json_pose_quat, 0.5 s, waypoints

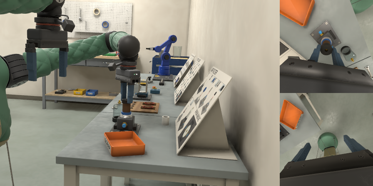R 541 -144 1060, 0 0 -100, -10 -100 0, 110. L 623 252 930, 0 0 -100, -80 60 0, 37. Camera 1039 -846 1166, -31 93 -17, 95 32 5
{"right": {"position": [0.541, -0.144, 1.060], "rotation": [0.000, 0.999, -0.050, 0.001], "gripper": 0.110}, "left": {"position": [0.623, 0.252, 0.930], "rotation": [0.000, 0.449, -0.894, 0.000], "gripper": 0.037}}

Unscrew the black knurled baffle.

{"left": {"position": [0.623, 0.252, 0.931], "rotation": [0.001, 0.852, -0.523, 0.001], "gripper": 0.027}}
